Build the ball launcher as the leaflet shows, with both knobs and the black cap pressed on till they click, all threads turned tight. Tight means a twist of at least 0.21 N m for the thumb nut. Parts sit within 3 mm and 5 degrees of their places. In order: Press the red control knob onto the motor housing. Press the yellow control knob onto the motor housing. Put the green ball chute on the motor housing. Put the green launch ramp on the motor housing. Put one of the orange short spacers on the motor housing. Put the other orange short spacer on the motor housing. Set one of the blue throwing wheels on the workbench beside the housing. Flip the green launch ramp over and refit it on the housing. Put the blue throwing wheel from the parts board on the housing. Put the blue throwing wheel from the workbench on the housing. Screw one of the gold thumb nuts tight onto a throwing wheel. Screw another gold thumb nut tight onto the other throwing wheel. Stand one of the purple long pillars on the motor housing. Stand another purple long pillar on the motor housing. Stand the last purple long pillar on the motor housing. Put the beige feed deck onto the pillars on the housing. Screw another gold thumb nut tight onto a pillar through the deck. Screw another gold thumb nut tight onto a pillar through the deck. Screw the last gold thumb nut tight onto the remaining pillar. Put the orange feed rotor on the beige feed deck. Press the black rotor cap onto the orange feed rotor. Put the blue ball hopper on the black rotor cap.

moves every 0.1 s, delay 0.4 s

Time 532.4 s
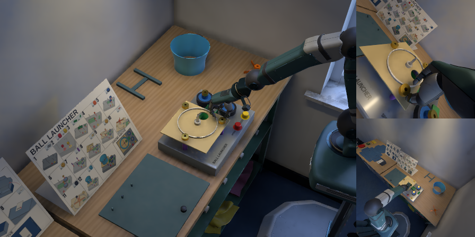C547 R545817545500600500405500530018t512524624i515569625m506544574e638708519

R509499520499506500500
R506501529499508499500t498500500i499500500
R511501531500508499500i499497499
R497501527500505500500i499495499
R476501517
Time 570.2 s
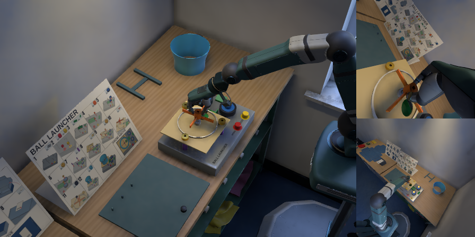C547 R523808541501600506401501516012t515527624i515564625m506545562e627712520

R500505500
R500505500
R500505500
R500506500t502516496
R500505500
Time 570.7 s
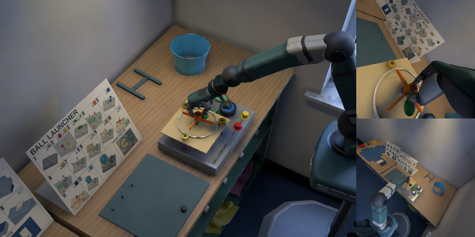C547 R523811541501600506401501516012t515528624i515565625m506545562e626713520

hold
R501501500
hold
R500501500
Rt501512497i502488497
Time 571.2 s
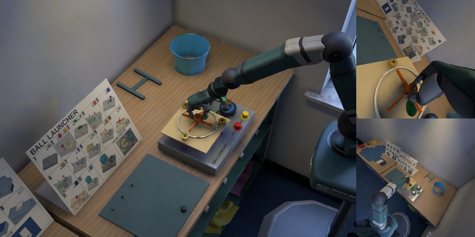C547 R523814541501600506401500516012t515528624i515565625m506545562e624713520

Rt500504499i500496499
Rt500499500i500501500
Rt500497500i500503500
Rt500495500i500505500
Rt500492500i500509500m500499505
Rt500494500i500509500m500498507
Rt500497500i500505500m500498508
Ri500501500m500500506
Ri500499500m500501505
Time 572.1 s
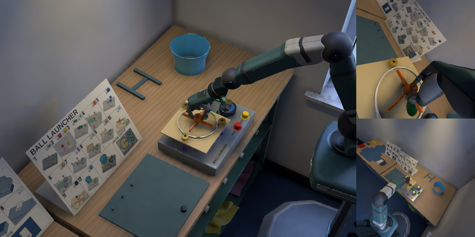C547 R523814541501600506401501516017t515524624i515568625m506545562e624713520

R500499499
R500495497500499500500i500499500
R499491492
R497490482500496500500
R495492473500494500500
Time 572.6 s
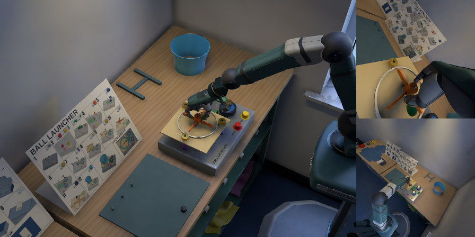C547 R523814541501600506401501516025t515519624i515575625m506543572e624713520

R495494472500494500500
R497495478500496500500
R498497488
R499498495
hold
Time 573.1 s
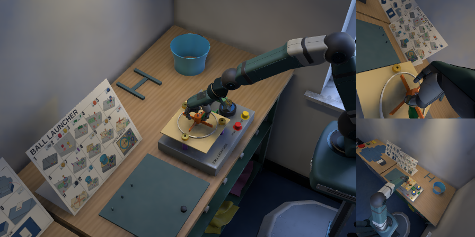C547 R522811535501600506401501511025t515519624i515575625m506543574e625713518

R500500499500500500500
hold
hold
Ri500501500m500500501
Rt500493501i501508501m499501512
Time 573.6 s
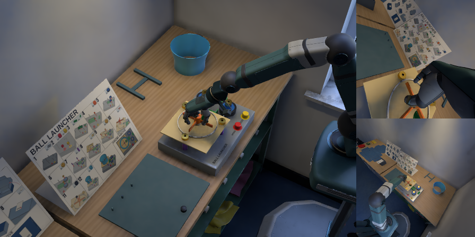C547 R521809529501600506400501507025t515519624i515575625m506543574e626712517

Rt500482501i504520501m499510532
Rt500475500i505523501m499539547
Rt501478498i507521498m500561537
Rt501485497m501551518
Ri504506498m501525501
Rt500496499m501509499
hold
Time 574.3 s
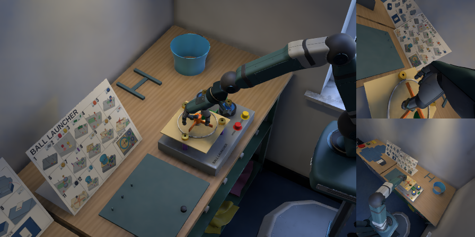C547 R521809529501600506400501507056t515503626i518593627m505554608e626712517

Ri500501500
hold
R499500495500499500500t500512501i500483501m500488500
R498499487500497500500i500485501
R496502476500495500500t500514501i500488500m500488500
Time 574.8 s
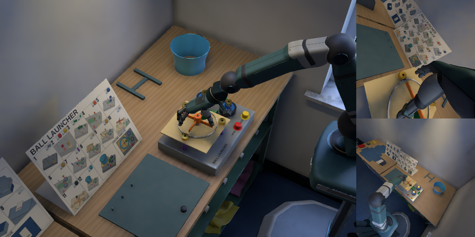C547 R521809529501600506400501507096t515487623i524605624m506605625e626712517

R495506465499494500500t500512500i500489500m500488500
R493512455498493500500t500513500i500487500m500488500
R492516449498492500500t500512500i500488500m500488500
R491520445498492500500t500510500i500495500m500490500
R491521443498492500500t500503500i500497500m500495500
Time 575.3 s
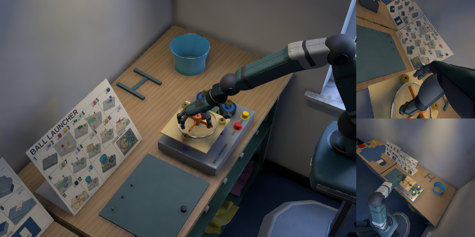C547 R521809524501600506400501503078t515500624i524591625m506594625e625712516

R491521443498492501500t500503500m500496500
R492522443498492501500t500501500i500498500m500499500
R492523444498492500500t500508499i499495499m500496499
R492524443498492500500t500502500i500498500m500498500
R492524447498492500500i500501500m501500500
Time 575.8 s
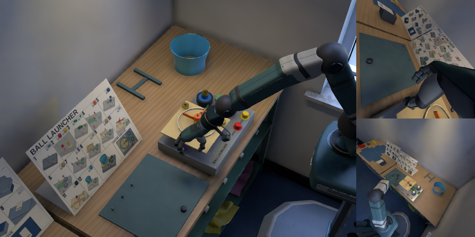C547 R516818499501600503401501490047t515516624i524577625m506578625e618716509

R494522453499493500500m500501500
R496520463499494500500m500501500
R497518474499496501500t500499500
R498515484
R499512492
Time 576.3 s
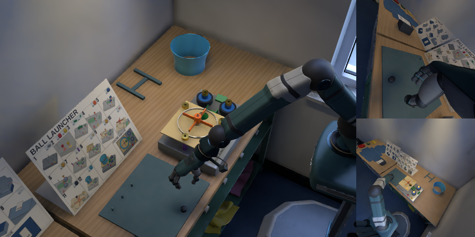C547 R512829472500600501403501475040t515519624i524574625m506575625e608724499

R500507498
R501504500
hold
hold
hold
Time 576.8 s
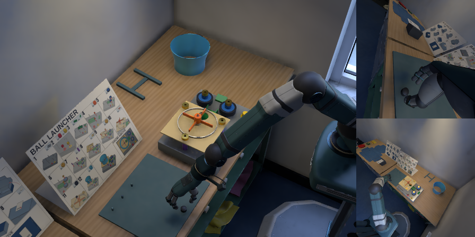C547 R510838460500600500405500470043t515518624i524576625m506575625e602730493

R500506500501499500500t500505500i500495500m500496500
R501513500
R501516500t500505500i500495500m500495500
R500513500t500504500i500495500m500495500
R500509500t500504500i500495500m500496500
R500506500t500504500i500495500m500495500
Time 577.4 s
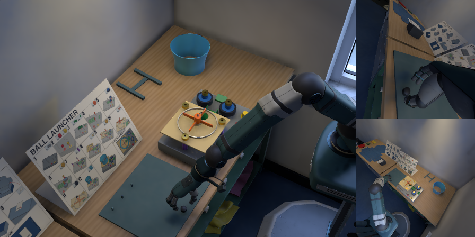C547 R510840460500600500405500469041t515519624i524575625m506575625e601731493

Rt500504500i500495500m500496500
Rt500504500i500495500m500496500
Rt500505500i500495500m500495500
Rt500505500i500495500
Rt500505500i500497500m500495500
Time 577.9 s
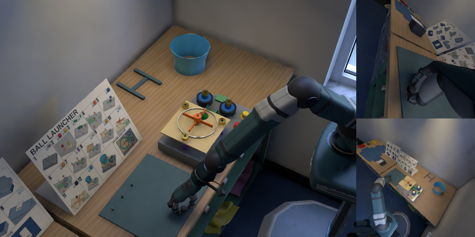C547 R510846460500600500405500469026t515526624i524566625m506567625e599734492

Rt500500499i500500499m500495500
Rt500506498i499497499m500498499
R500500500t501514496i499493498m500496498
R500495501t501518495i499492498m500495497
R501488503t501516495
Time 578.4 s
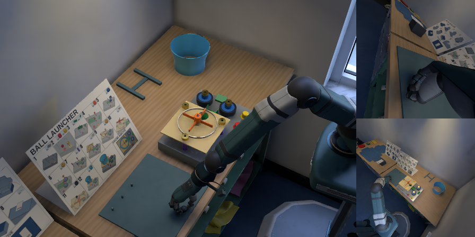C547 R510846460500600500405500469017t515529625i524561626m506561625e599734492

R502481511500502500500m499494497
R503476521500504500500t502515496i498491497m499493497
R505472533500506500500
R507469542500507500500
R508469549501508500500t502516495m500492497
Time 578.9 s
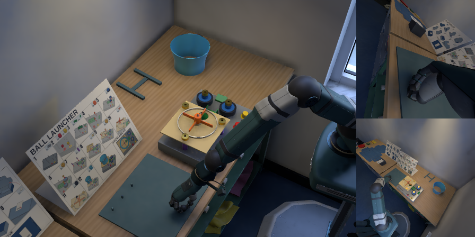C547 R510844460500600501405500469014t515531624i525560626m507561625e600733493

R508471552501509499500t502518494i498490496m500491496
R508473553501509499500t503520493i497489496
R508473554501509500500m500490495
R508473554501510500500
R508474555500510500500m499491496
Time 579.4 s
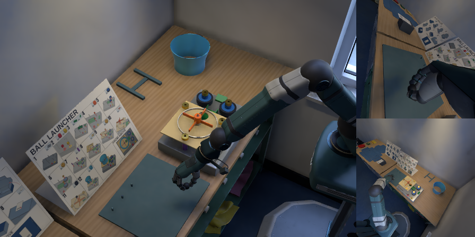C547 R513830477499600500402499479014t515532624i525560625m506561625e609723501

R508476556501511500500
R508477557501511499500
R508477557501511499500
R508479556501511500500
R508482552501510500500
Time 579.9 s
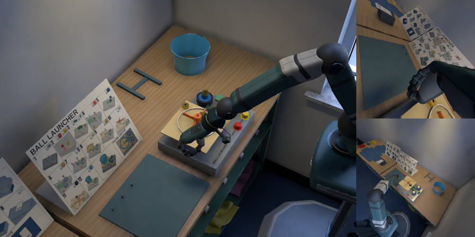C547 R518816503500600501400500495013t516532624i524560625m506560625e620715510

R507486546501509500500
R505493536500507500500
R504500526500505500500
R503505515
R502507507t501519493i498488496
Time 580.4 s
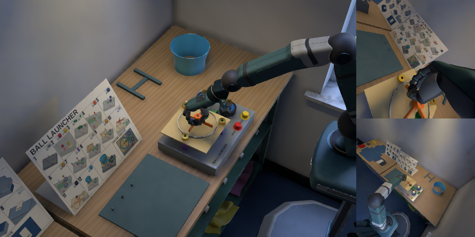C547 R522805530500600501401500514013t516532624i524560625m505560625e628711517

R501506503
R500503501500500500500
hold
hold
R500498501499502500500
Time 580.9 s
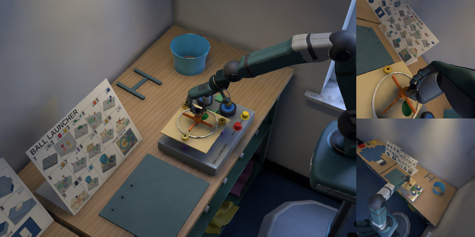C547 R524805541500600501402500522013t516532624i524560625m505560625e629711519

R500497501497505501500
R501496501495508502500
R501497501494509503500
R501498501495508503500
R501499500496506502500
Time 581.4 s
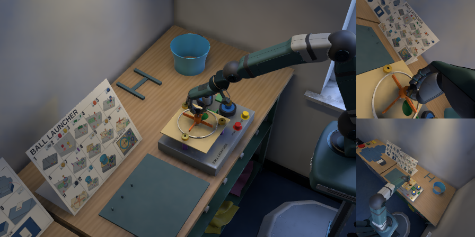C547 R524806541500600500403500524012t515532624i524560625m505560625e628711519

R501502500
R500504500
R500505501
hold
hold
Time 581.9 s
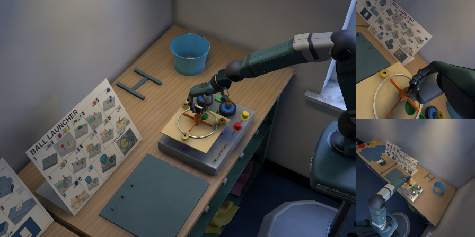C547 R524804541495600492407499536012t515532624i524560625m505560625e630711519

R500500500
hold
Rt500519494
hold
hold
R500501500
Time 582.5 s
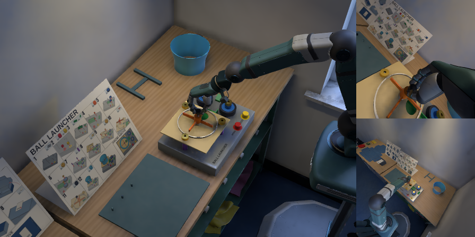C547 R524806541495600492407499536012t515532624i524560625m505560625e629711520

R500503499500501501500
R500504499
R501505499
R500505500500500500500
R500505500
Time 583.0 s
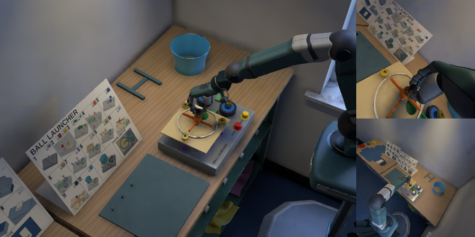C547 R524806541495600492407498536013t514532624i524559625m505560625e629711520

R500505500
R500505500
R500504500t503520493
hold
hold
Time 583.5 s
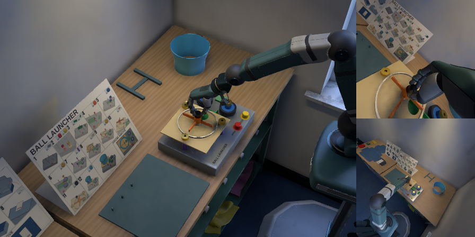C547 R524809541494599492407498537013t514532624i524559625m505560625e628711520

R501503500t504526490i497486494m500489495
R501505500t504527489i497485494m500488495
R500507500t504528489
R500509500m500488495
R500511500
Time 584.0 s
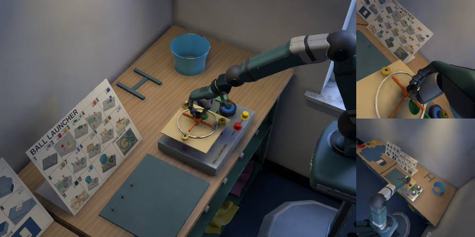C547 R524810541494599492407498536012t514532624i524559625m505560625e628712520

R501513499
R501513499
R501514499
hold
hold
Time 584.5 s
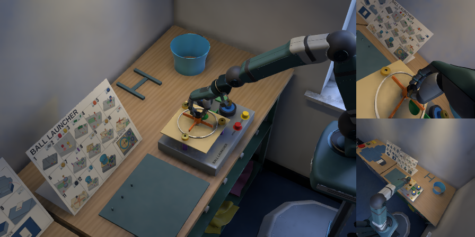C547 R524810541493599492407497536012t515532624i524558625m505559623e627712520

R501510499
R501506499
R501502499
R501499499
R501498499
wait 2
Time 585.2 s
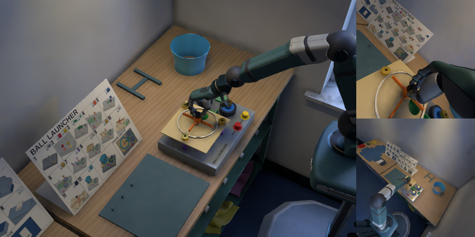C547 R524810541494599492407497536012t515532624i524559625m505559623e627712520

hold
R500500499
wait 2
Rt501515495i499492497m500494497
Rt500501500i500499500m500499500
Rt500498500i500502500m500502500
Rt500496500i500504500m500504500
Rt500492499i500509499m500509500
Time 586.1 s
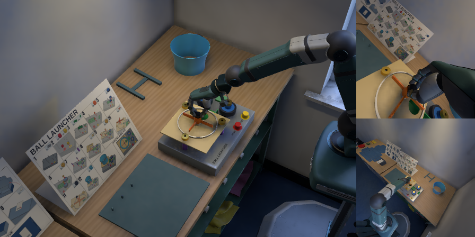C547 R524810541494600492407498536012t515532624i524559625m505559624e628712520

Rt500493500i500509500m501510501
Rt500496500i499506500m501507501
Ri499501500m501501500
R500495502m500499500
R501488504500501500500i500499500
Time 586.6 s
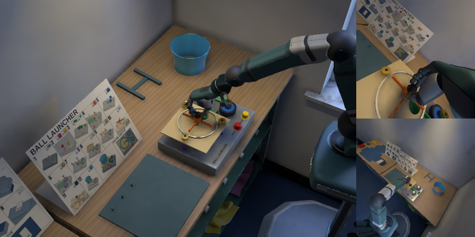C547 R524810541494599492407498537025t515526624i524566625m505566624e628712520

R502484514500503501500
R503485527501505501500
R504489541502507502500
R505493550503508503500
R507497554504508504500
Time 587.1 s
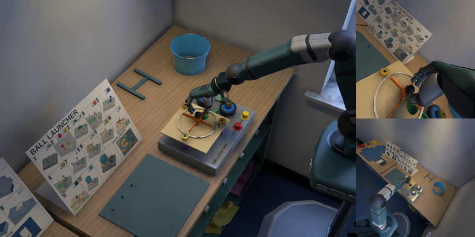C547 R524807542494599492407498537031t515524624i523569625m506570625e629711520

R507500556505508505500
R507502557505508505500
R507502557506507504500
R508503557506507504500
R508504557506507504500
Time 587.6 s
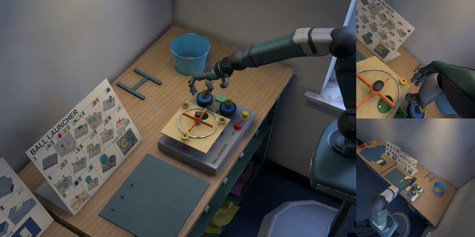C547 R526803564488599497413491548031t515524624i524569625m506570625e631711524

R507505557506507504500
R507506556506507503500
R507507556506507503500
R507508556505506503500
R507509556504506502500
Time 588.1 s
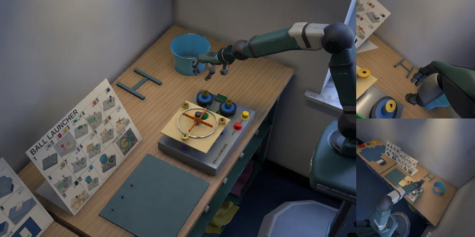C547 R529804592481598508421480558031t515524624i524569625m506570625e628714532

R507510556503507501500
R506510552502506501500
R506511546502506501500
R505512537501505500500
R504513527
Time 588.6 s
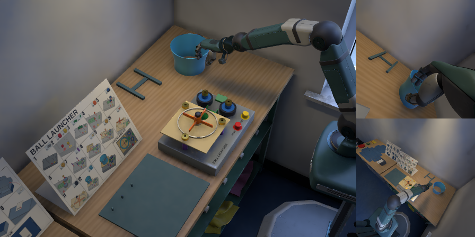C547 R532808620479596518429473565031t515524624i524569625m506570625e623720543

R502512516501502500500
R501510506
R501506502
R501504500
R500502500500500500500
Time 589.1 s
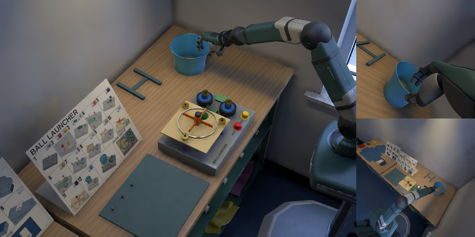C547 R534814639481596521434472570031t515524624i524569625m506570625e619728554

hold
hold
hold
R501501501t500505500i500495500m500495500
R501502503
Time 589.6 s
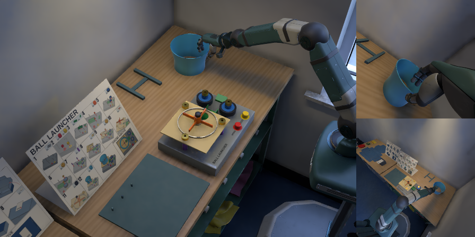C547 R534816640480596521435471570031t515524624i524569625m506570625e618730556

R499507504i500495500m500495500
R498513505t500504500i500495500m500495500
R497516505499500500500t500504500i500495500m500495500
R498515504t500504500i500495500m500495500
R498510502500500500500t500504500i500494500m500495500
R499507501t500504500i500494500m500495500
Rt500504500i500494500m500495500
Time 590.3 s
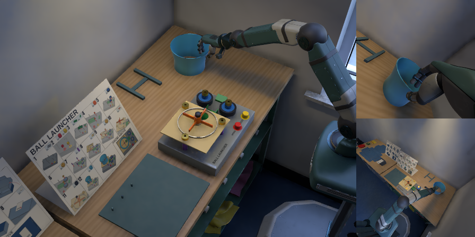C547 R534819642480596521435471570019t515529624i524563626m506564625e617732557

Rt500504500i500494500m500495500
Rt500504500i500499499m500495500
R500500500t499504500i500500499
Rt500503499i499495499m500499499
Rt501509496i499492498m500496497
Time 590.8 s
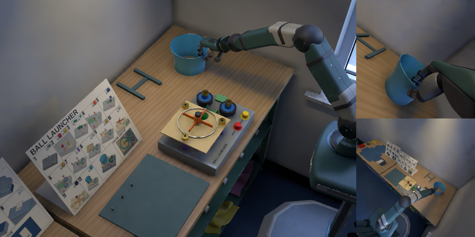C547 R533824643481596521435472570005t516535624i524555626m506556625e615735559

Rt502516494i498489497m499493496
Rt502517494i497490496m499492496
Ri497492497m500494497
R500500500t502517493
R498496502
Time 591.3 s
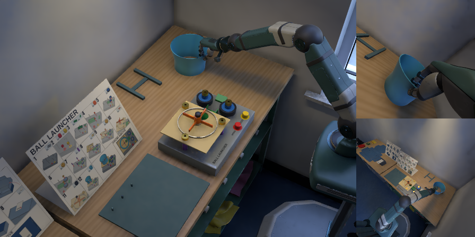C547 R533824643481596521435472570000t515537624i524552626m506553625e615735559

R496492504t502517494
R494487507
R492483509
R490480512499500500500
R488477513499500499500
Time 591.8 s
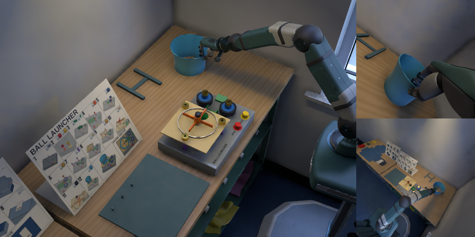C547 R533824643481596521435472570000t515538624i524551626m507552625e615735559

R486472515499500499500
R486468515499500499500
R488467512499500499500
R492471509
R495472505500500500500
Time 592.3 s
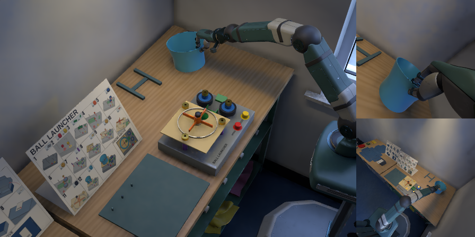C547 R528815648482596520435473571000t515538624i524551626m507552625e614737561

R498473502
R500478500
R501485500t504516494m498492495
R500495500
R500501500
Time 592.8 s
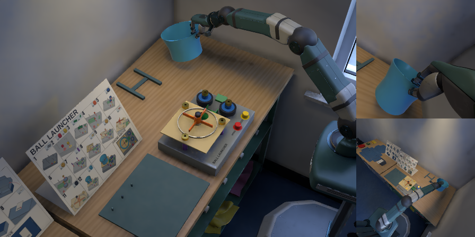C547 R523800654484597518434476571000t515538624i524551626m507553626e613740562

R500503500
hold
R500500500
hold
hold
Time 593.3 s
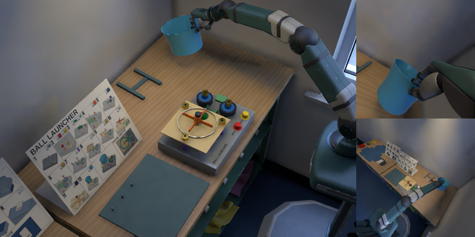C547 R523795654484597518434476571000t515538624i524551626m506553625e613739562

hold
hold
R501494493
R501488485500499500500
R502483473500497500500
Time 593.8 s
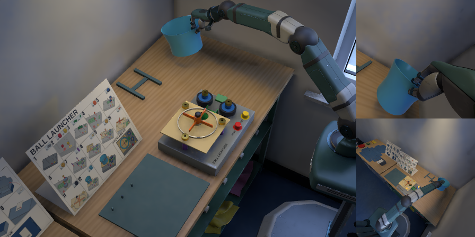C547 R523795654484597518434476571000t515538624i524551626m506553625e613739562

R502483464500496500500
R503484459499496500500i497490496m500493497
R503485457499496499500
R503486456499495499500
R502486456499495499500m499492496
